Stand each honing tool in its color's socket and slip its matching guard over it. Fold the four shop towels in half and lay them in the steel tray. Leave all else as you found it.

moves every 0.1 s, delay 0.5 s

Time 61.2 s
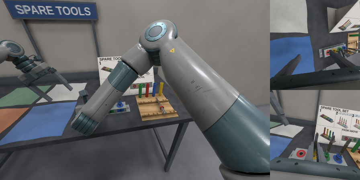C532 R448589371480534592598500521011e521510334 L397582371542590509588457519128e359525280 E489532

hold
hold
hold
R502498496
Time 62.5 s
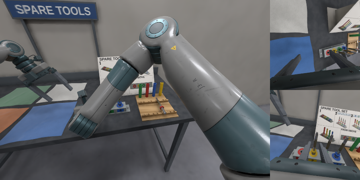C532 R450587367480535592598500521036e521508332 L397582371542590509588457519128e359525280 E489532

R557495506485501497500
R557497509484501496500
R555498510482501496500e579490500
R552500511481501496500e578493496
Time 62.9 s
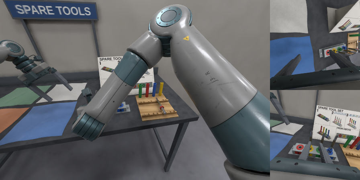C532 R459583360480540589598500522036e527502331 L397582371542590509588457519128e360525280 E489532

R548500511480501496500
R545501511479501496500
R543501511478501496500
R542501511477501496500
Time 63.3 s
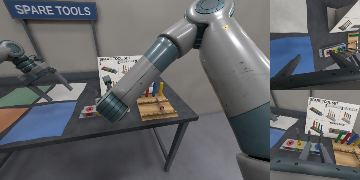C532 R477582362483555581598500521036e550497334 L397582371542590509588457519128e359525280 E489532

R542502511477501496500
R542502511478501496500e541512495
R541503511478501496500
R540503511478501496500
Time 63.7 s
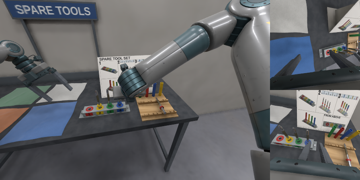C532 R492582366486573567598500520036e575495332 L396582371542590509588457519128e359525280 E489532

R538506511478501496500
R535508511478501496500
R533509511478501496500
R532510511479501496500e500519512
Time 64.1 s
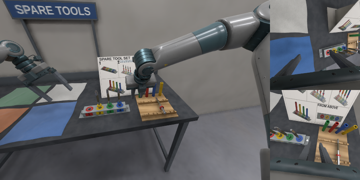C532 R506583370491589546598500519036e592498329 L396582371542590509588457519128e359525280 E489532

R531510511479501496500
R531510511479501496500
R531510511478501496500
R530510511478500496500
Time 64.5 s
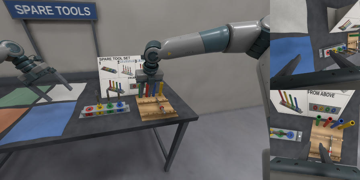C532 R518586374495597522598501518036e600504330 L396582371542591509588457519128e359525280 E489532

R528510509480500496500
R526511507482500496500
R521513504486501497500
R517515501490501497500e488515510
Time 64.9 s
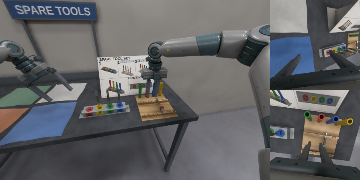C532 R529589378500600497599501517036e600511334 L396582371542591509588458519128e359525280 E489532

R511518497494500498500
R508520494497500499500
R504521492
R503521492
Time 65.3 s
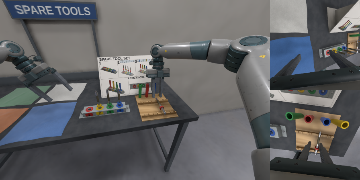C532 R538593382504596474599501517036e596518339 L396582371542591509588458519128e359525279 E489532

R502519492
R502516493500500500500
R501511494
R501507496
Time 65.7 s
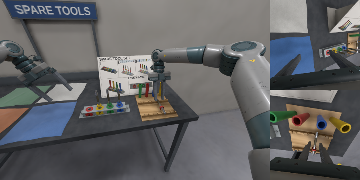C532 R541599381505594466599500516036e595523341 L396582370542591509588457519128e359525279 E489532

R500504498
hold
hold
hold
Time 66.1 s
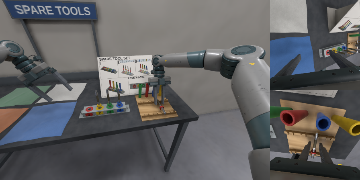C532 R542605379506594466599500516036e597526341 L396582371542591509588457519128e359525280 E489532

R501499499500500500464
hold
hold
hold
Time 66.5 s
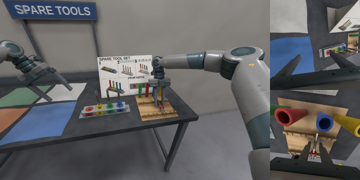C532 R542607378505594466599500516036e597527341 L396582371542591509588457519128e359525280 E489532

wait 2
R500496499
R500492499
R500485499
R500479498e496490498
R499472498501500500500e496485496
R496469497503500500500
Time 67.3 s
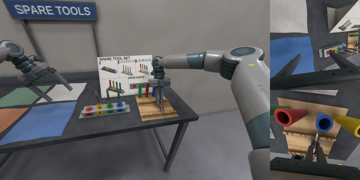C532 R542607378505594466599500516011e597527341 L396582371542591509588457519128e359525280 E489532

R491469496507500501500
R485473495511500502500
R480478494516499503500
R476483493519499504500
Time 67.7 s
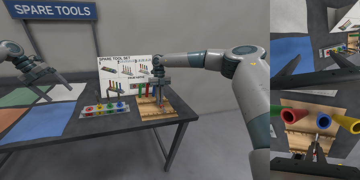C532 R542604378505594466599500516011e597525341 L396582370542591509588458519128e359525279 E489532

R473485492521499504500e508478486
R471485492522499504500e505477486
R470485491522499504500e503478487
R470485491522499505500e501480488
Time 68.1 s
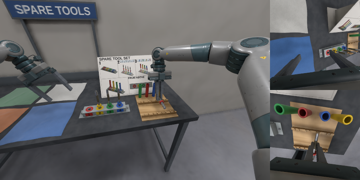C532 R539594377505596473599500516011e599519338 L396582370542591509588457519128e359525279 E489532

R470485491522499505500e498480489
R470485491523499505500e495479489
R469486491523499505500e490479491
R468487490522499505500
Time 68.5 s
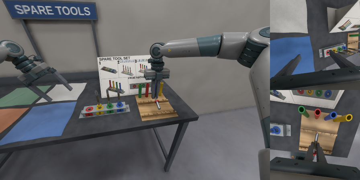C532 R530589376501600496599499517011e602511333 L396582371542591509588457519128e359525280 E489532

R468488490522499505500
R467489491522499505500
R465490490522498505500
R464491491523499504500
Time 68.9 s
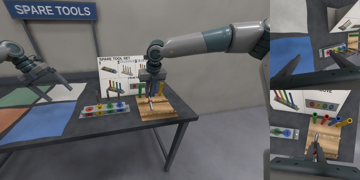C532 R520585373496597522598500518011e602504329 L396582371542591509588457519128e359525280 E489532

R464492490523499505500e455488505
R463492490523499505500
R463492490522498505500
R462491490522498505500
